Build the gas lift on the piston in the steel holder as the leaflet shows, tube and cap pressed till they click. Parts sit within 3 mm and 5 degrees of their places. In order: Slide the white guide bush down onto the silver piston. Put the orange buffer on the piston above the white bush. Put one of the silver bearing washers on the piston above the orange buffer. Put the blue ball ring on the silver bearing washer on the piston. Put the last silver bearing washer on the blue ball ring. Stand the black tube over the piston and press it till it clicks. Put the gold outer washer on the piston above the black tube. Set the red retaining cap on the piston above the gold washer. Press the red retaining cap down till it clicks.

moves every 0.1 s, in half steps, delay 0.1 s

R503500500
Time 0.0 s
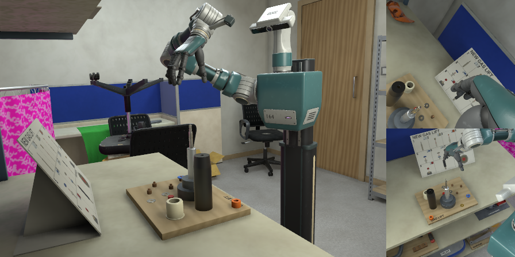C510 R498502485500600500430500429096t515488623i521606624m504606625r487607622l472604602e482478575

hold
Ri501500500r500489501l500498501
R504498501i502500500m501500500r500458494l502476507
Ri502500500m502500500r502437467l506446496
Rm502500500r503449447l507439468
Rr502477457l505461455
Rl501489465
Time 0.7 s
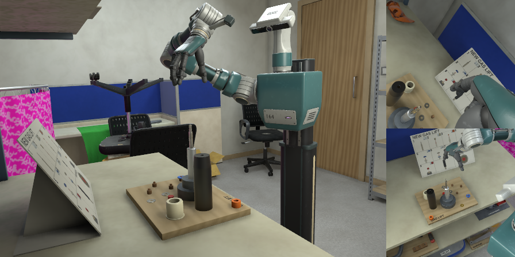C510 R498502485500600500430500429096t515488623i523605624m506606625r489543591l477550598e482478575

Rr500500496l500500486
Ri501498501r500501495l500501493
R500508490t500506501i500491501m500494500
R495522475498498499500t500511501i500486501m500488500
R489538454497494495500t500511501i500488500m500488500
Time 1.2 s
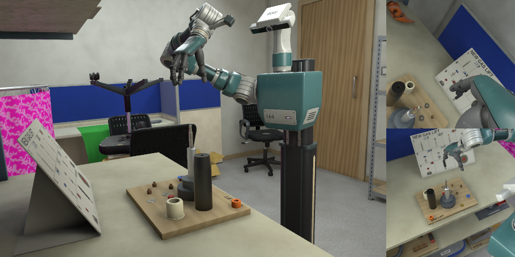C510 R498503485500600500430500429096t515489623i524602625m506605625r490540567l478539560e481478574

R481552438495492493500t500512500i500490500m500488500
R478564430494490492500t500513500i500490500m500488500
R476570428491488490500t500511500i500496500m500489500
R478574430489486488500t500506500i500496500m500495500e486548470
R477574431490486487500t500507500i500497500m500497500
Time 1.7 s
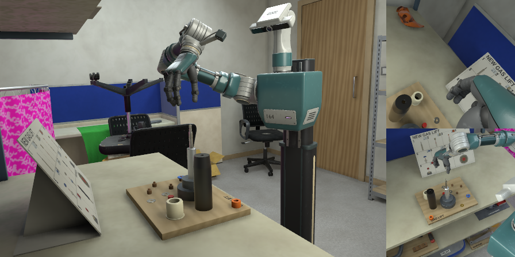C510 R493518468507600496436501423061t515509624i523584626m506585625r490540566l478539559e478488566

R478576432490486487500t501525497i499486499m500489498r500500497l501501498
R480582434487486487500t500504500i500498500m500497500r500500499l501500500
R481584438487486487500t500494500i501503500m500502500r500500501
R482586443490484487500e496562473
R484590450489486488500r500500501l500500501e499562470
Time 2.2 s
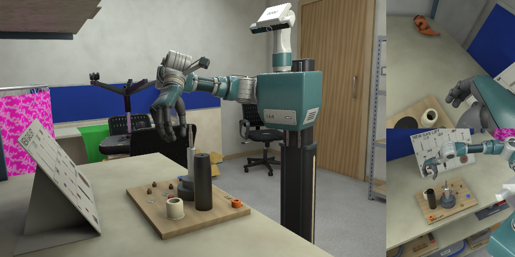C510 R487539449521597489447502415045t515519624i523579626m506579625r490540565l479539559e475503557

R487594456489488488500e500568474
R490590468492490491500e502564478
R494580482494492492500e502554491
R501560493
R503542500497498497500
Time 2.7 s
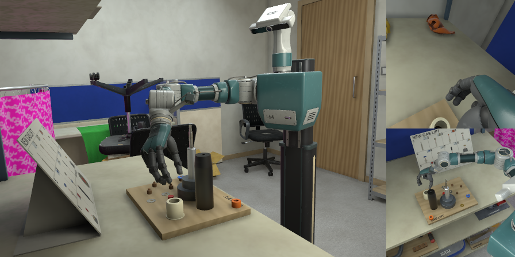C510 R483563439533593485457501410055t515512624i524582625m506582625r490540566l479539560e476519551

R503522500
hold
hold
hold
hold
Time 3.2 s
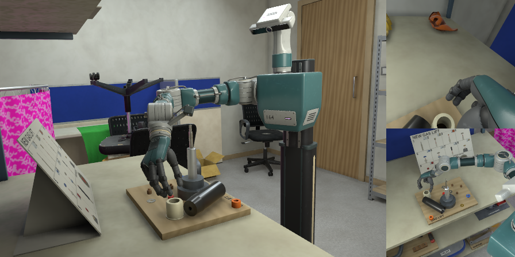C510 R483569438534593484458500409055t515512624i524582625m506582625r490540566l479539560e476523551

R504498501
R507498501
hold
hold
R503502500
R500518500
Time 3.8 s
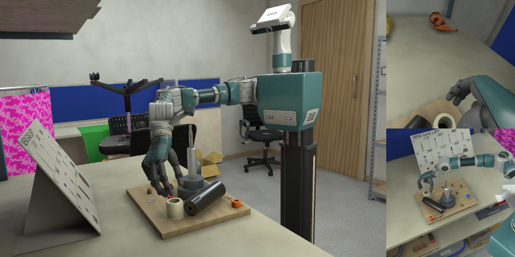C510 R484569439534593484458500409055t515512624i524582625m506582625r490540566l479539560e476523552

R497538500
R497548500
R500546500
R502536501
R503522503
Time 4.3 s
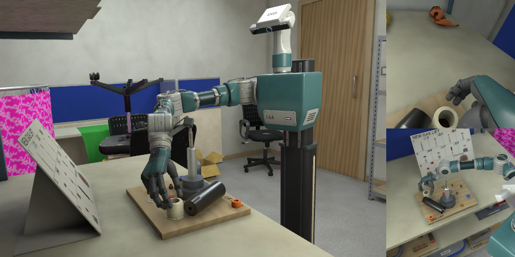C510 R482579438534593485458500409055t515512624i524582625m506582625r490540566l479539560e476528551

R504510501
hold
hold
hold
Rt500506500i500495500m500495500
hold
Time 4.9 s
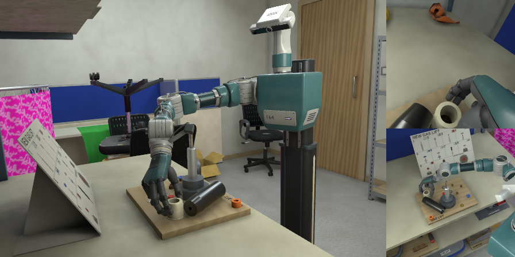C510 R483582438534593484458500409055t515512624i524582625m506582625r490540566l479539560e476529551

Ri500495500m500495500
Rt500504500i500495500m500495500
Ri500495500m500495500
Rt500503500i500494500m500495500
Rt499500500i500499500m501500500
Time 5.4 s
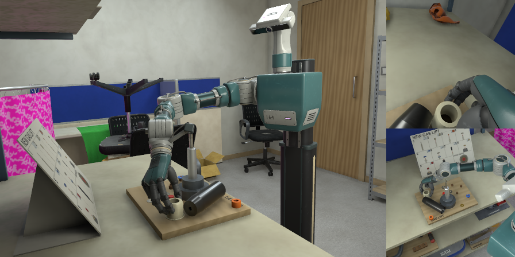C510 R483582438534593484458500409041t515518624i524574626m506574625r490540566l479539560e476529551

Rt500506499i499498499m500499499r500500499l500500499
Rt501511498i499496499m500497499r500500497l501500497
Rt501514498i499494499m500494499
R503492500t501512498m500494499r500500497l501501497
R503476500t501512498i499492499m500493498r500500497l501500497
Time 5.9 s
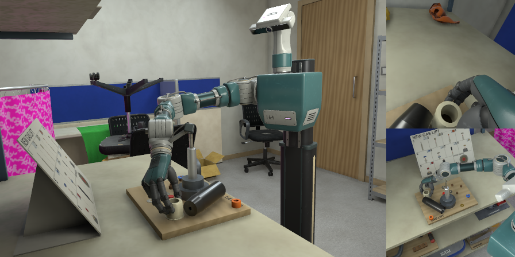C510 R483582438534593484458500409039t515520624i524573625m506574625r490540564l479539557e476529551

R503454503500498500500t501512498r500500497l500500498e497476503
R503432505500496500500r500500497l500500498e496468505
R505412507500494500500i499493499r500500497l500500498e496462505
R508402509500494500500e496458505
R508396515500492500500r500501497l500501498
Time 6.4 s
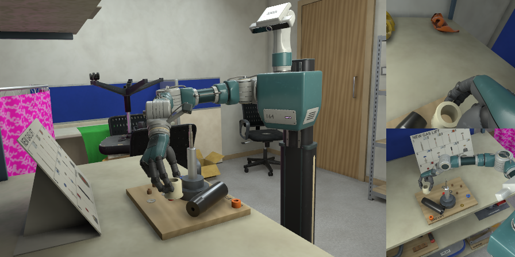C510 R483565440535593485461500408039t515520624i524573626m506574625r490540559l479539553e475522552

R512396523502492501500
R514398533500492500500
R519402539500490500500e496460530
R520410551500490500500r500501499l500501499e495460537
R525418560500492500500
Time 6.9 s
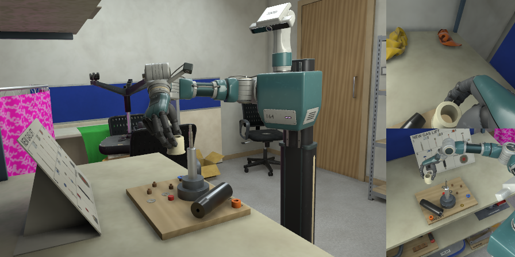C510 R486538448535593488468500405039t515520624i524573626m506574625r490541557l478540552e474511558

R529432571500492500500
R533446579501492498500r499502499l500501500
R531468578501494498500
R527488567
R521510546502498501500
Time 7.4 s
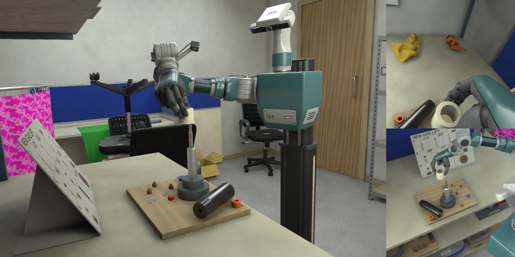C510 R493524468536593490474499403039t515520624i524573626m506574625r490543556l478542551e472505573

R514528524
R506540508501498498500e499514517
R504546501
R503548500
R504548501
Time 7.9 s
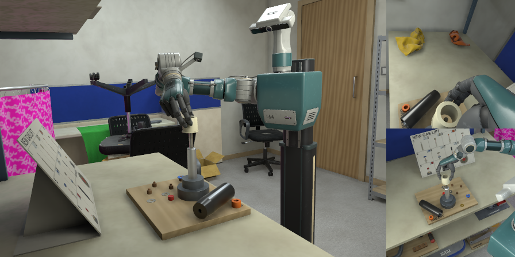C510 R495533473536593491475500403039t515520624i524573626m506574625r490543556l478542551e472508580

R503542500
R504534501
R503522500
R503510500
hold
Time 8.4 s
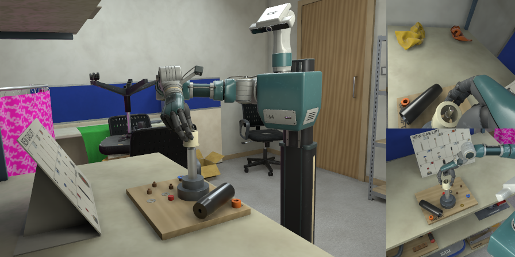C510 R495543473536593491475500403039t515520624i524573626m506574625r490543556l478542551e471513582

hold
R504502501
R504506501
R504512501
R504516501
R504526501
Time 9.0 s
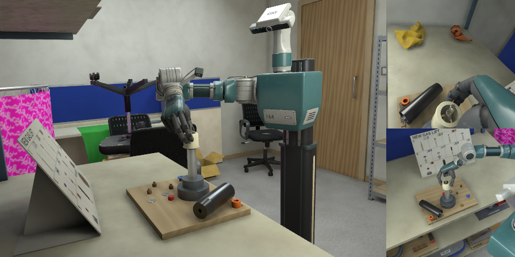C510 R495544473536593491475500403039t515520624i524573626m506574625r490543556l478542551e471514582

R503534500
R503544500e500512503
R503552503
R504554501
R503554500
